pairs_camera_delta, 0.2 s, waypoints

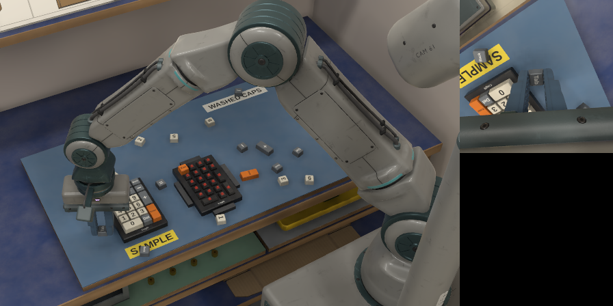R -234 137 1303, -4 70 72, -100 1 -6, 16. Camera 1104, 3 -70 -72

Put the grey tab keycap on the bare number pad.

position x=+36 y=-34 z=+27 rotation rx=-0.4 ry=+10.1 rz=+10.4 grip=-16
